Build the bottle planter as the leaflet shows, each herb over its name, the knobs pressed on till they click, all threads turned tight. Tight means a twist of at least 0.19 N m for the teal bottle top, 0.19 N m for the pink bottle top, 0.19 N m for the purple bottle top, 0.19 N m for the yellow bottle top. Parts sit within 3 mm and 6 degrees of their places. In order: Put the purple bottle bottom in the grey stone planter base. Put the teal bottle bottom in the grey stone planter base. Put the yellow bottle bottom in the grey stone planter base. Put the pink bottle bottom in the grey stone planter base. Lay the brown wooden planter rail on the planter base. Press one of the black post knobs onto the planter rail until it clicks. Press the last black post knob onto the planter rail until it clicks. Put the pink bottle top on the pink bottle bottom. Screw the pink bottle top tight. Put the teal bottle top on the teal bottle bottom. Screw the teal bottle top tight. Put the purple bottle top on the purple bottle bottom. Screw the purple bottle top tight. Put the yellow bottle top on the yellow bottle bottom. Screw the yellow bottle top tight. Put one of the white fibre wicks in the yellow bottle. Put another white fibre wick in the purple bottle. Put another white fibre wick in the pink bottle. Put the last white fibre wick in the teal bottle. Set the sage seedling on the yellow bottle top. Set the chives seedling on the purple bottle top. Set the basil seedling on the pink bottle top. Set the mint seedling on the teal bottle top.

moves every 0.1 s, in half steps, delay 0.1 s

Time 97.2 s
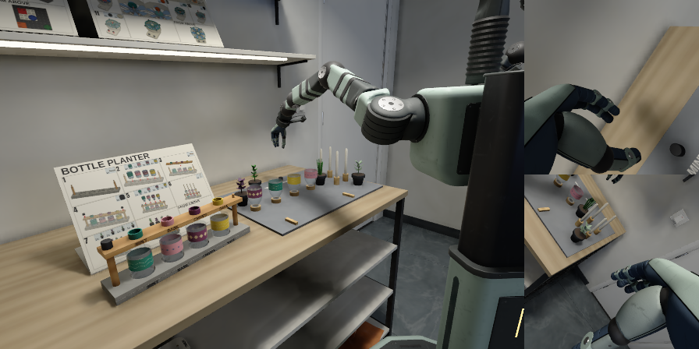C516 R692521503500600500424500565081t513490603i518589604m503590605r489590602e680447442 L520558573501600500550500413044t513489605i519433605m506432606r491467556e561486489

hold
hold
hold
L499522497
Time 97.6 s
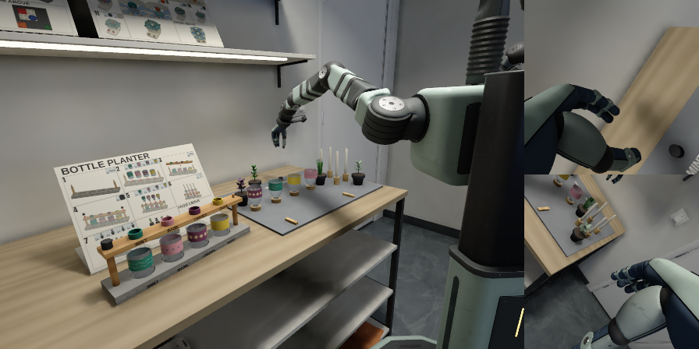C516 R692521503500600500424500565081t513490603i518589604m503590605r489590602e680447442 L520558573501600500550500413044t513489605i519433605m506432606r491467556e561486489

L499548497
L499566494
L497576493
L497582493
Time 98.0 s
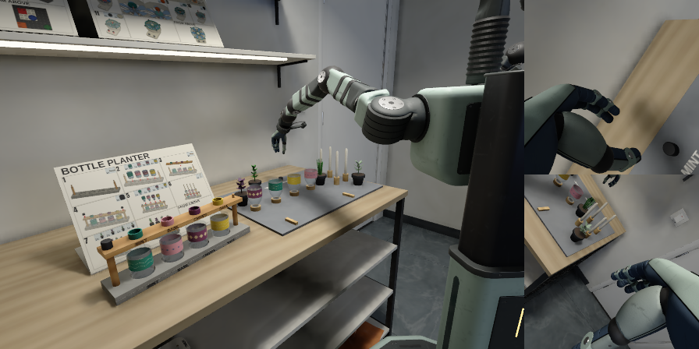C516 R693521503500600500424500565081t513490603i518589604m503590605r489590602e680447442 L520567573501600500550500413044t513489605i519433605m506432606r491467556e560490491

L497578493500498500500
L499568494
L499554494
L501530496
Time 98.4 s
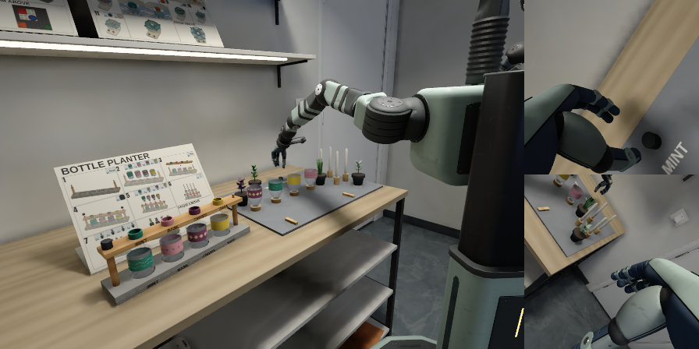C516 R692521503500600500424500565081t513490603i518589604m503590605r489590602e680447442 L519584572501600499551499414044t513489605i519433605m506432606r491467556e559500494

hold
hold
hold
hold
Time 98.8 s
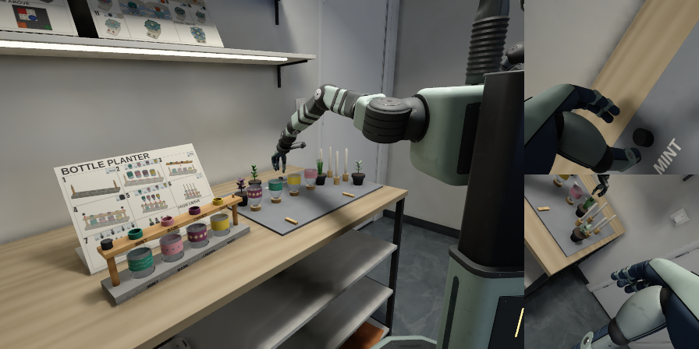C516 R692521503500600500424500565081t513490603i518589604m503590605r489590602e680447442 L519588571501600500551499414044t513489605i519433605m506432606r491467556e558503495

hold
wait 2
L502508497t500496500i500503500m500504500
L504520498t500494500i500505500m500506500
L503528499502500501500
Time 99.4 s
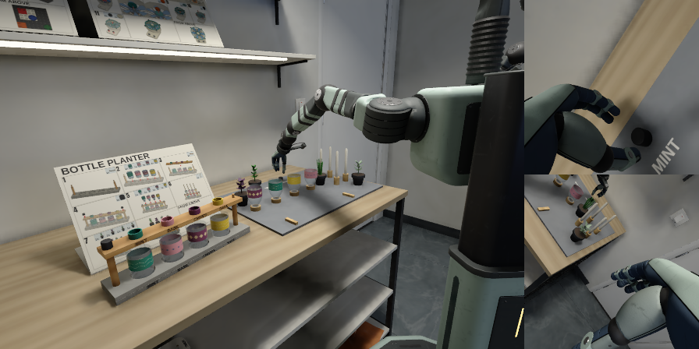C516 R692521503500600500424500565081t513490603i518589604m503590605r489590602e680447442 L519590571501600499550499414040t513487605i519434605m505434606r491467556e558504495

L501528498t500495500i500505500m500506500
L499526497t500496500i500505500m500506500
L499522497t500496500i500505500m500506500
L501514498t500496500i500505500m500506500
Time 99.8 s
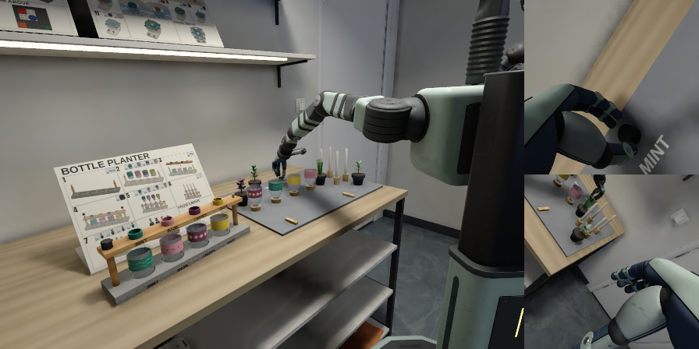C516 R692521503500600500424500565081t513490603i518589604m503590605r489590602e680447442 L519596572500600500550500414027t513481605i519440605m505442606r491467556e558508495

L502510497t500495500i500505500m500506500
Lt500495500i500505500m500506500
Lt500495500i500505500m500506500
Lt500501500i500505500m500501499
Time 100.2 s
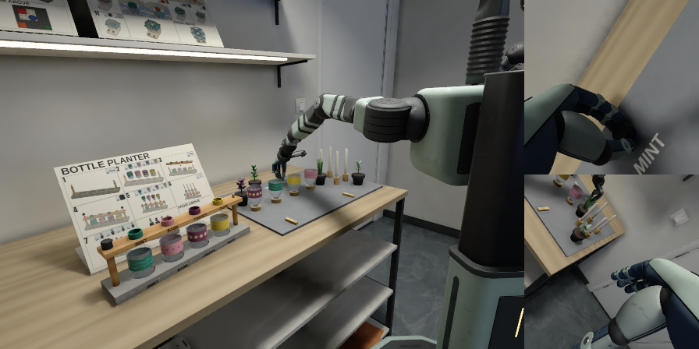C516 R692521503500600500424500565081t513490603i518589604m503590605r489590602e680447442 L519598572500600500551500414017t513477605i520447606m506448606r491467556e558511496

Lt500497499i500501500m500503499
Lt501486496i500504498m499507497r500500498
Lt502475491i499509496m499512495
Lt503470488i498513495m499514493r500500497
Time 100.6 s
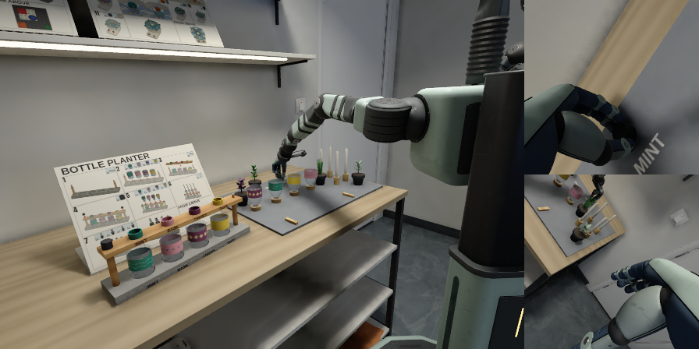C516 R692521503500600500424500565081t513490603i518589604m503590605r489590602e680447442 L519598572500600500550500414015t513476605i520448605m505449606r491467555e558511496

Lm499514493
Lr500504500
Lr500503500
Li498514495r501503501
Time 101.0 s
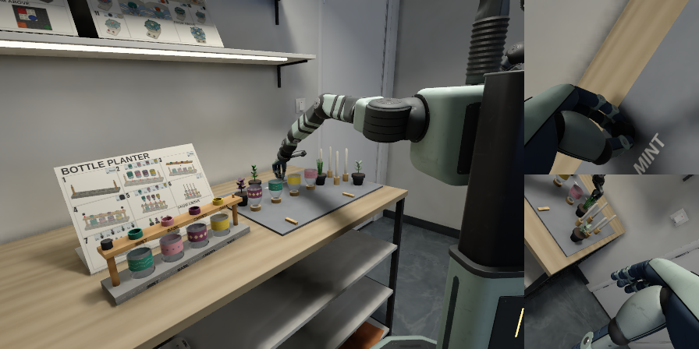C516 R692521503500600500424500565081t513490603i518589604m503590605r489590602e680447442 L519598572500600500550500414013t513474604i520448605m503450605r491469553e558511496

Lt502474489r501502502
hold
Lr500502502
hold
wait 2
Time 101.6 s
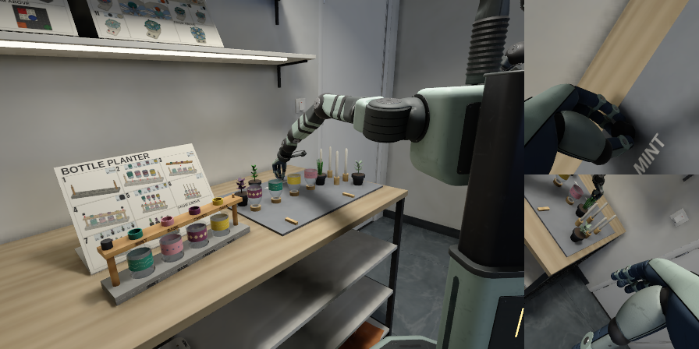C516 R692521503500600500424500565081t513490603i518589604m503590605r489590602e680447442 L519598572500600500550500414012t513474604i520448605m503450605r492472556e558511496

hold
L502464497500498500500
L501430496500496500500
L497410483500488500500
L491412467500480500500
